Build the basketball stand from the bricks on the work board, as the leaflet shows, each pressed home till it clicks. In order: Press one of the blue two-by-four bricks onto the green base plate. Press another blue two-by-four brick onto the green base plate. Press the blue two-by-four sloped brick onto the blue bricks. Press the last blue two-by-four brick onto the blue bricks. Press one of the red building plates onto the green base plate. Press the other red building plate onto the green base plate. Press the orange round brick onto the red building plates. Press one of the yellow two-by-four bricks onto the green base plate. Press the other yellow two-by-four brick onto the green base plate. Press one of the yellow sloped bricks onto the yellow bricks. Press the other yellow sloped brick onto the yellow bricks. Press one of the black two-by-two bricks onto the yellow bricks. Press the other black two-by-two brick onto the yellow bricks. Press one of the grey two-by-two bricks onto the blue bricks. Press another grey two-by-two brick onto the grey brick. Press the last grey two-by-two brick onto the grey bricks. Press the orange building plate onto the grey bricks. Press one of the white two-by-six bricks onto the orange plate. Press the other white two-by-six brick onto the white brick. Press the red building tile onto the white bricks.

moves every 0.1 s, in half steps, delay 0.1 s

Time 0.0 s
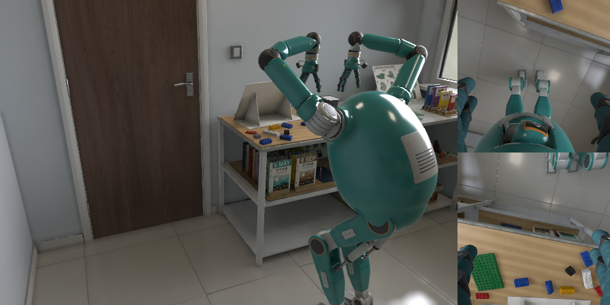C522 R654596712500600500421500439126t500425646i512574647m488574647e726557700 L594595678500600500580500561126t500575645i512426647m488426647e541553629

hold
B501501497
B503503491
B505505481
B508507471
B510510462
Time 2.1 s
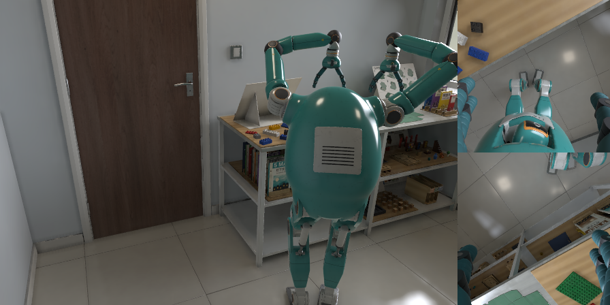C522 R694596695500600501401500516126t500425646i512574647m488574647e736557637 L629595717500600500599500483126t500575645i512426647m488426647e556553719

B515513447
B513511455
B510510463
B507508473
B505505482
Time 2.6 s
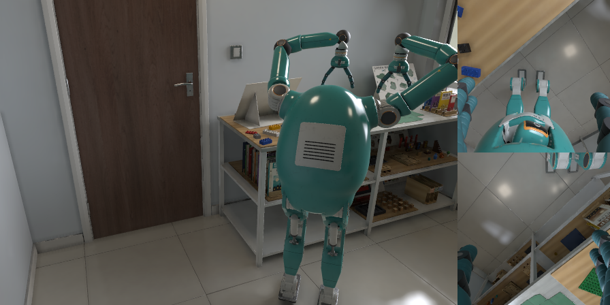C522 R701597688500600501406500533126t500425646i512574647m488574647e731557622 L640595721500600500594500466126t500575645i512426647m488426647e569553737

B503502491
hold
hold
hold
hold
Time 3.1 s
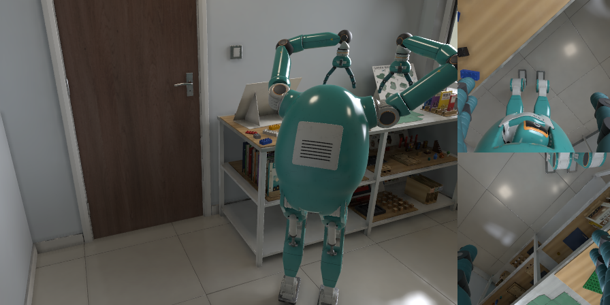C522 R702596687500600500407500536126t500425646i512574647m488574647e730557620 L642595721500600500593500464126t500575645i512426647m488426647e572553740

hold
hold
L488496508500498500500
L475492520501496498500
L458490534501494496500
L444486544502490493500
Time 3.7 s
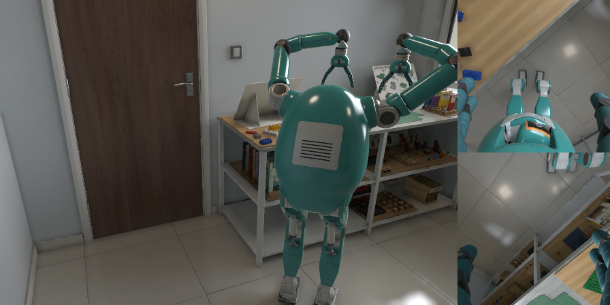C522 R702596687500600500407500536126t500425646i512574647m488574647e730557620 L639594723501600501594500465126t500575645i512426647m488426647e569553741

L432484552502488493500
L426482558502488493500
L424482560502486493500e411514497
L424482559502486493500e416514492
L424484559502488493500e419518489
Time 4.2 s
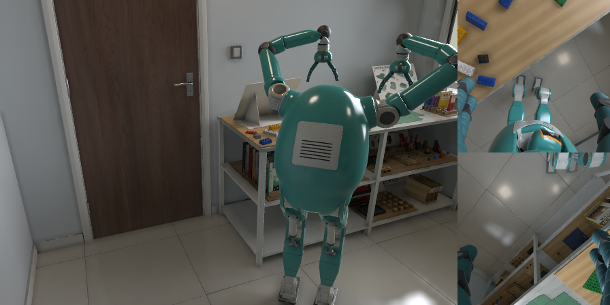C522 R702596687500600500407500536126t500425646i512574647m488574647e730557620 L621590738507600502597493476126t500575645i512426647m488426647e547557742

L422488561502488493500e423522488
L422490561500486494500e429524486
L424490560500486492500
L424492560502488491500
L422494561502488493500
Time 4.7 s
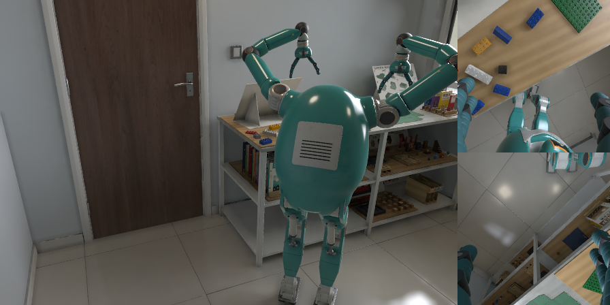C522 R702596687500600501407500536126t500425646i512574647m488574647e730557620 L600587754515599504598486488126t500575645i512426647m488426647e526563739

L423498563500486494500
L423500563500486492500
L423500563502486491500
L422500561502488493500e466512479
L424500560500488494500
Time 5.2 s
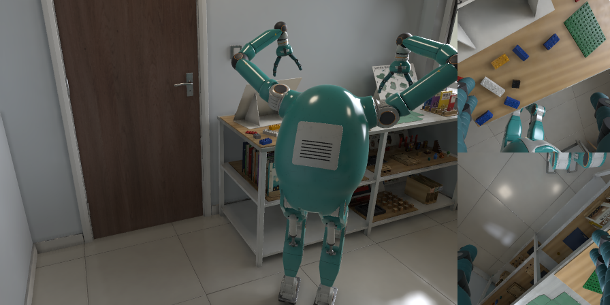C522 R702596687500600500407500536126t500425646i512574647m488574647e730557620 L579586771522597507597478500126t500575645i512426647m488426647e513570734

L425498562500486492500
L423500563500486492500
L423502563500488492500
L424506560500488492500
L424512560500486492500
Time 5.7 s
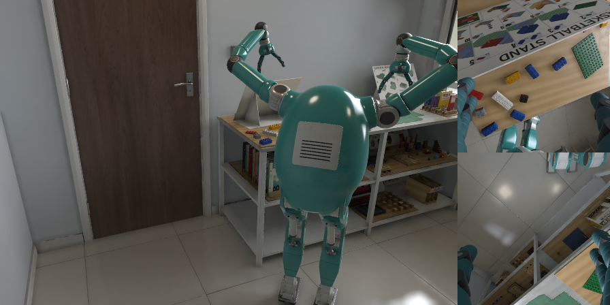C522 R702596687500600500407500536126t500425646i512574647m488574647e730557620 L558586788529595509595470512126t500575645i512426647m488426647e508573732

L426522560500486492500
L428530559500488492500
L429536561500488492500
L432540558498488492500e520502519
L442540551498488494500
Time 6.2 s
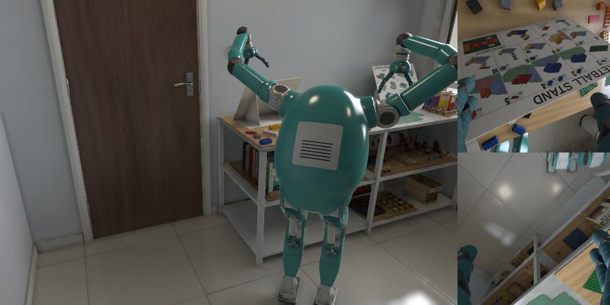C522 R702596687500600501407500536126t500425646i512574647m488574647e730557620 L538593805537592511589462523126t500575645i512426647m488426647e509576734

L453538544500490494500
L464532534499492496500
L476522524499494498500
L489512512
hold
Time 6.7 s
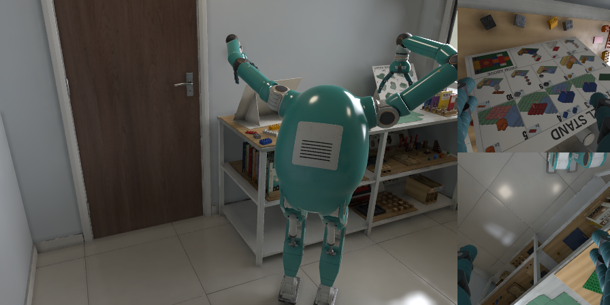C522 R702596687500600500407500536126t500425646i512574647m488574647e730557620 L526602815541590512585457531126t500575645i512426647m488426647e517577741

hold
R506512505503494503500t500504500i500496500m500496500 L486504489
R512528511505488509500t500512500i500488500m500488500 L468510476499500502500
R520548517508482514500 L447516457499500504500
R528564523513476517500t500510499i500490499m500490499 L433524445499500504500
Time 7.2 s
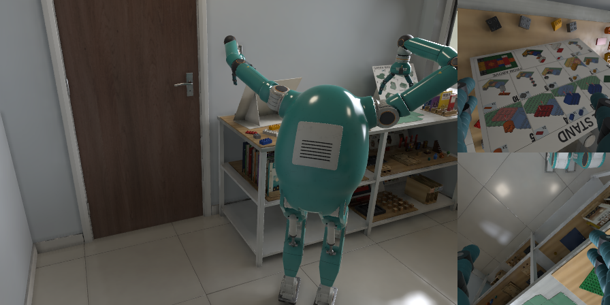C522 R703599688497600502405496531120t500430646i512568647m488568647e732560620 L522603813540591513585458531126t500575645i512426647m488426647e513578738

R534576529518470520500t500507500i500489500m500489500 L421534432497500505500
R536582531521468521500t500506500i500489500m500489500 L417544425497500505500
R533578528520472519500t500506500i500488500m500488500 L420552422497500505500
R528566525517476516500t500506500i500489500m500489500 L426558420498500507500
R523550520514480511500t500507500i500488500m500488500 L433564416498500507500
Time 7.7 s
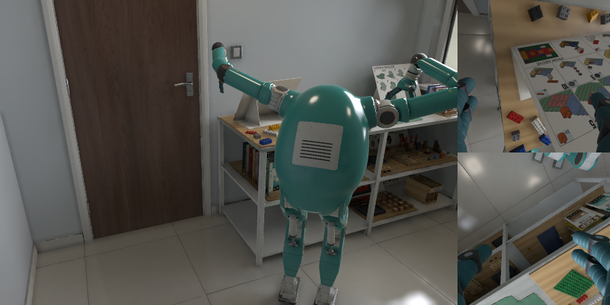C522 R711619696477596515403476503090t500444646i512550647m488550647e747589620 L501614795535593511587463532126t500575645i512426647m488426647e494582719

R515534514511488507500t500508500i500488500m500488500 L442568413497500505500e458510408
R506518507505494503500t500509500i500488500m500488500 L450572411497502505500e465514406
Rt500509500i500488500m500488500 L461576412497502505500e474512408
R500500500t500509500i500488500m500488500 L467580410496500507500e481510410
Rt500509500i500488500m500488500 L473582410498500507500e487512414
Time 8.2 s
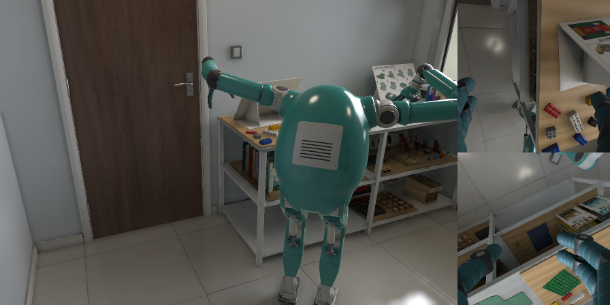C522 R715627700469593519405470491060t500456646i512533647m488533647e749600620 L486633771530595510589469532126t500575645i512426647m488426647e483585693

Rt500512500i500494500m500494500 L480584412498500507500e493512414
Rt500512500i500496500m500496500 L487582414497500505500e498512423
Rt500513500 L493568427497500505500e503500441
Rt500503499i500496499m500496499 L498552444e512464463
Rt500510496i500490497m500490497 L500546452499500502500e521428487
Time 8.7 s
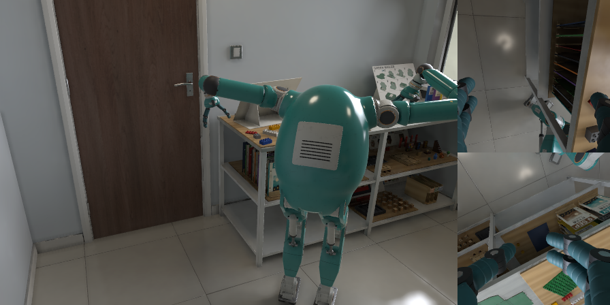C522 R715627700469593519405471491032t500472646i512522647m488522647e749600620 L481655748524597508591475533126t500575645i512426647m488426647e481587671

Rt500504499i500498499m500498499 L503550449497500503500e528416504
Rt500510498i500495499m500495499 L506560438497500505500e531422514
Rt500499502i500505502m500505502 L508568429499500504500e527440513
L512578421499500504500e519462513
L517584418498500507500
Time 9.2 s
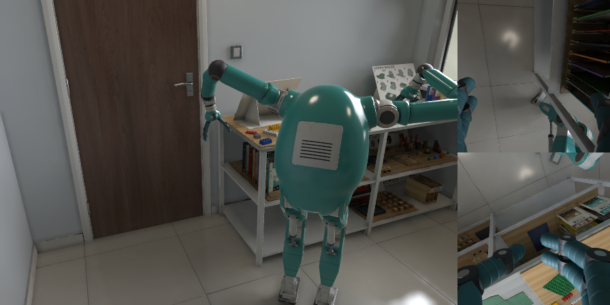C522 R715627700469593519405471491018t500482644i512516646m488516646e749600620 L482671732520598506592479533126t500575645i512426647m488426647e488568672

Ri500502500m500502500 L523590418498500507500
L529592422498500507500
L531594428498500507500
L533596429498500507500
L536598431498498507500
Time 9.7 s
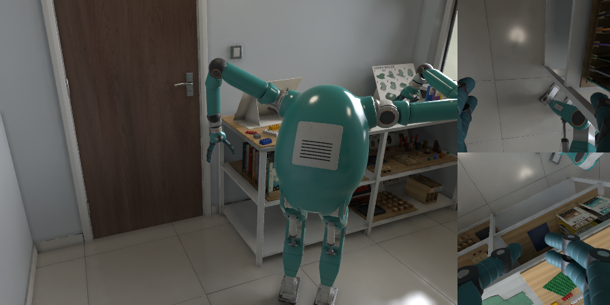C522 R715627699469593519405471491025t500478646i512521647m488521647e749600620 L489696710514599504593485533126t500575645i512426647m488426647e487569680

L536600431498498507500
L533598436498500507500
L531596436498500507500e513630626
L533596436498500507500e517648591
Re500502500 L538602432498500507500e511652545
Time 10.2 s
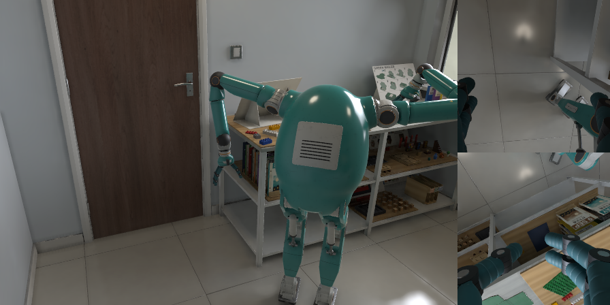C522 R715627700469593519405471491026t500478646i512521647m488521647e749600620 L498722693508600503594492534126t500575645i512426647m488426647e487593713

L539604436498500507500e510646512
L539602436498498507500e517642495
L537594443498500507500
L534582452498500507500
L526566463
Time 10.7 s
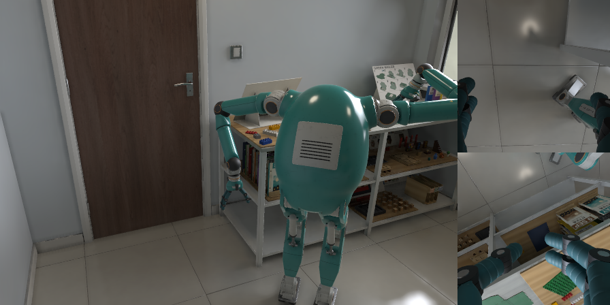C522 R715627700469593519405471491026t500478646i512521647m488521647e749600620 L508750675502600501594497534126t500575645i512426647m488426647e492632717

L517546474499500502500
L511526486
hold
hold
hold
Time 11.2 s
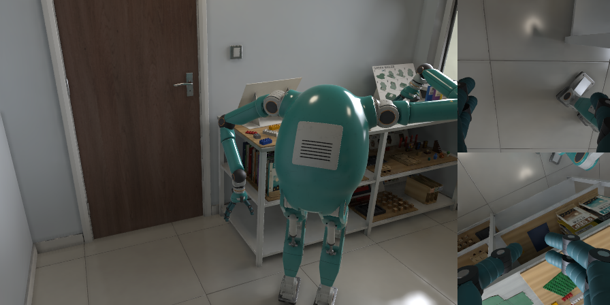C522 R715627700469593519405471491026t500478646i512521647m488521647e749600620 L512761669500600500594500534126t500575645i512426647m488426647e497646715

hold
B500500501
B500498506
B500496514
B501493524
B501491532
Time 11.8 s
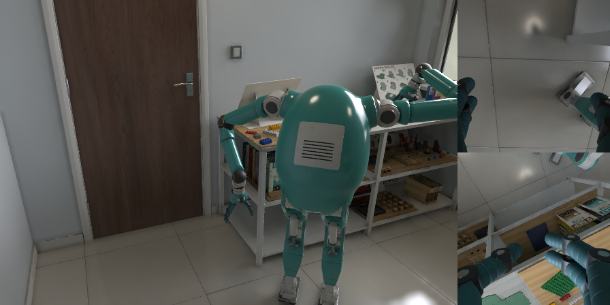C522 R714627702469593518405471488026t500478646i512521647m488521647e750600623 L512761666500600500593500537126t500575645i512426647m488426647e496646712

B501489540
B501487548
B502484555
B502482562
B502481568
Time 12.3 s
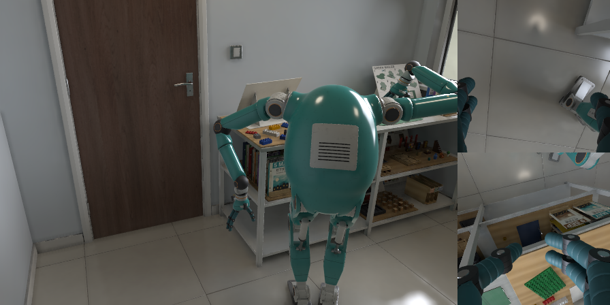C522 R707627719466593513409471471026t500478646i512521647m488521647e756600645 L515761647500600500585500553126t500575645i512426647m488426647e491646692

B503480571
B503479575
B503478579
B503478580
B504478580
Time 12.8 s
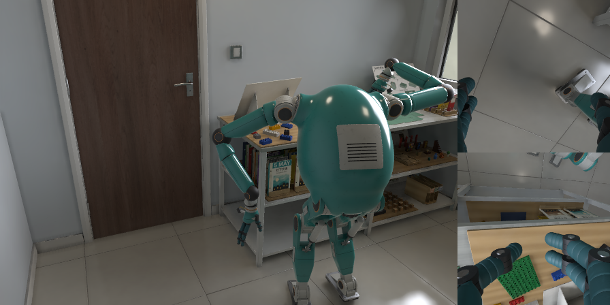C522 R691627742464593502421471447026t500478646i512521647m488521647e759600684 L527761619500600500567500574126t500575645i512426647m488426647e491646656

B504478581
B503478581
R500500500501500502500 B503478577
B503479574
B502481570
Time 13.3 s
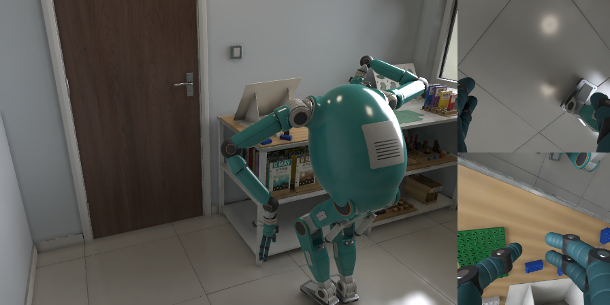C522 R667627761464593491440470425026t500478646i512521647m488521647e749600726 L547761595500600500541500591126t500575645i512426647m488426647e502646619

B502482565
B502484559
B502486552
B502487545
B501489537
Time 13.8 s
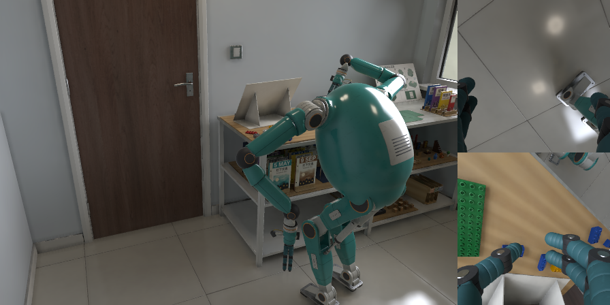C522 R646627770467593484459470414026t500478646i512521647m488521647e733600756 L567761581500600500520500598126t500575645i512426647m488426647e518646593

B500492529
B500495520
B500497511
hold
hold
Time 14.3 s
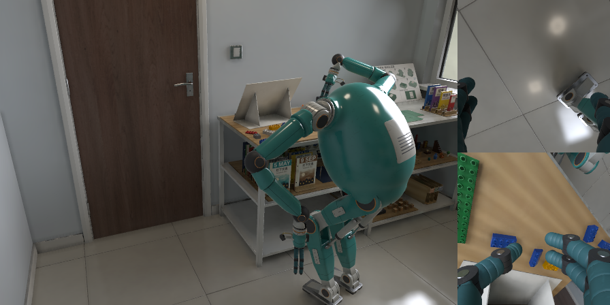C522 R638627772469593481466470411026t500478646i512521647m488521647e724601767 L575761577500600500511500599126t500575645i512426647m488426647e527646583

hold
R500500500
hold
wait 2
Re492516507
Re489532512
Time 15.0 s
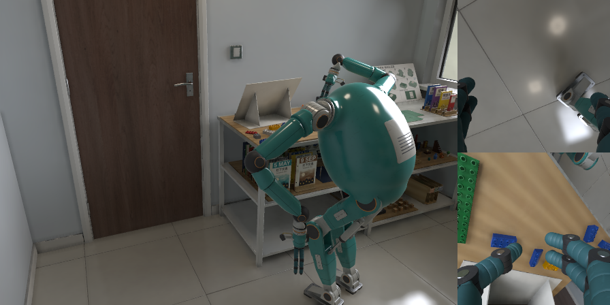C522 R638627772468593481466470411026t500478646i512521647m488521647e724601767 L575761577500600500512500599126t500575645i512426647m488426647e527646583

Re486530510
R498486501
R498468499
R494448500502498499500e483464507
R487438504502494499500
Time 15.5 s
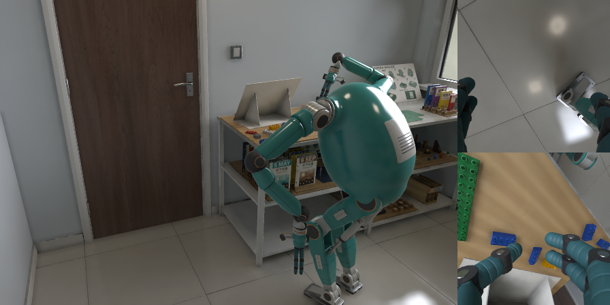C522 R638624772468593481466470411026t500478646i512521647m488521647e722603769 L575761577500600500512500599126t500575645i512426647m488426647e527646583

R479446506502492499500
R475472508504492499500e485442498
R471494509504492501500e472484512
R469502509504492501500
R467504510504492499500
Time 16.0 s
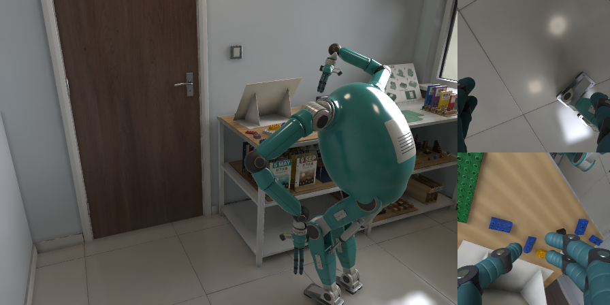C522 R633613773470594482471473408026t500478646i512521647m488521647e716591771 L575761577500600500512500599126t500575645i512426647m488426647e527646583

R467502510504492499500
R469502507504492499500
R469502507506490500500
R443508513508484500500e436506523
R406516522511474497500e406498526
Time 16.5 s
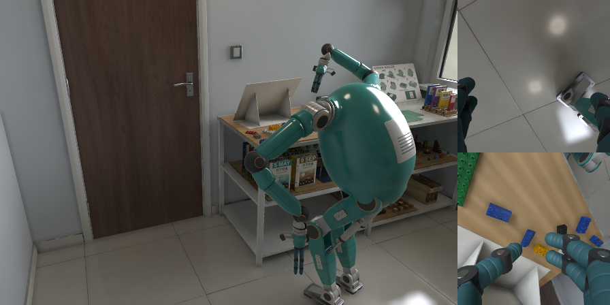C522 R624614776472595483479477405026t500478646i512521647m488521647e703599778 L575761577500600500512500599126t500575645i512426647m488426647e527646583

R385522520513466496500e382488523
R381526513515466495500e381488513
R384532497516466497500e390490504
R387536480514466498500e394502496
R403542454513466496500e399512491
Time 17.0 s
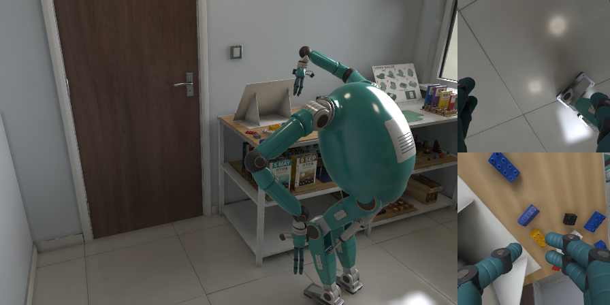C522 R596620780481597487507488401026t500478646i512521647m488521647e673596783 L574761577500600500512500599126t500575645i512426647m488426647e527646583

R421540426513464496500e414512486
R446536404511464497500
R467536391509466495500e445502485
R482534386509466495500e454490485
R494534385508464493500e453496483
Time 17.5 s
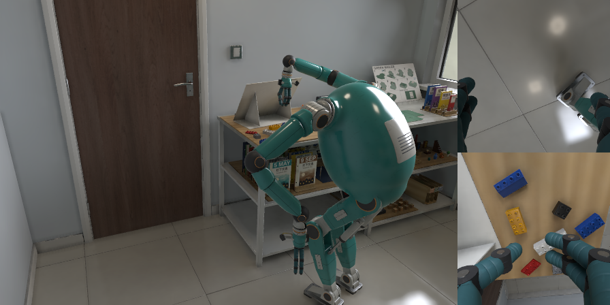C522 R576631760489599493539498408026t500478646i512521647m488521647e651599779 L575761577500600500512500599126t500575645i512426647m488426647e527646583

R503538384507464494500e450508480
R507542385506464492500
R508548403506468492500
R508556422504472493500
R505552453501480496500
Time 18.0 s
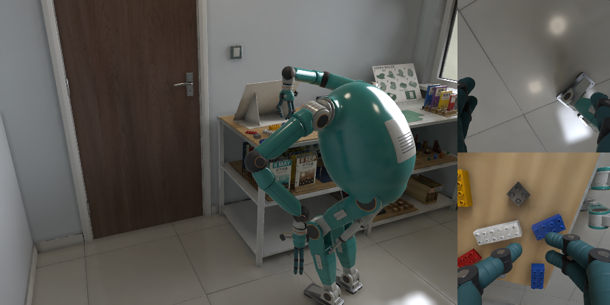C522 R577642730498600499567501425026t500478646i512521647m488521647e636601773 L575761577500600500512500599126t500575645i512426647m488426647e527646583

R501546481499490498500
R501530496
R500512500500500500500
hold
hold
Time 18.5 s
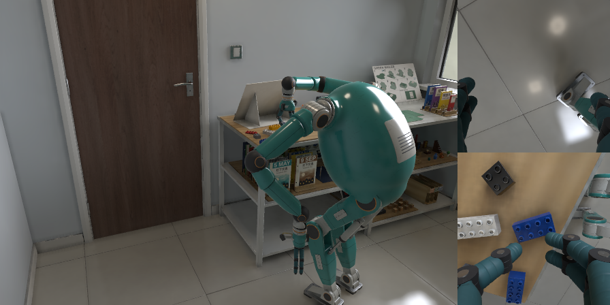C522 R577652723500600500573500432026t500478646i512521647m488521647e633606771 L575761577500600500512500599126t500575645i512426647m488426647e527646583

R502520506t500502500i500498500m500498500
R503540510t500505500i500495500m500495500
R502544508t500505500
R502538506t500502500i500498500m500498500
R501528502t500506498i500495499m500495499
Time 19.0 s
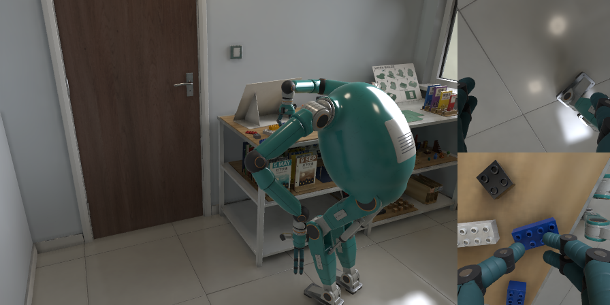C522 R578659725500600500573500432018t500482646i512517647m488517647e634610772 L575761577500600500512500599126t500575645i512426647m488426647e527646583

R501518502t500502500i500498500m500498500
R502508501t500505498i500496499m500496499
R505508503t500503499
R508506506t500499501i500499500m500501501
R514506511
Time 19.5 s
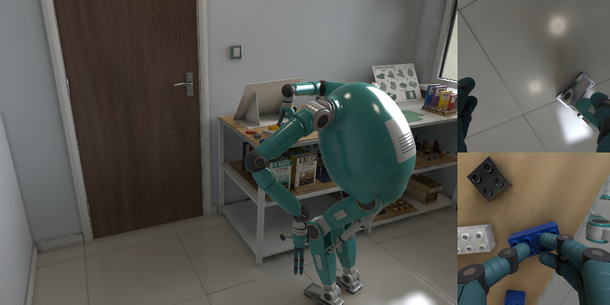C522 R578662725500600500573500432009t500487644i512514646m488512645e635612772 L575761577500600500512500599126t500575645i512426647m488426647e527646583

R522504512i500501501m500504503
R529504514m500505503
R525506513t500499500m500506503
R517502509m500503501
R509496503
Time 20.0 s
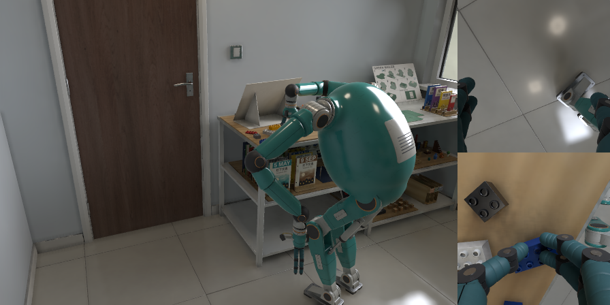C522 R583663728500600500573500432012t500485646i512515647m488514647e640613775 L575761577500600500512500599126t500575645i512426647m488426647e527646583

R504490501
R500484500m500499500
R500480500e499480502
R500474500
R500472500
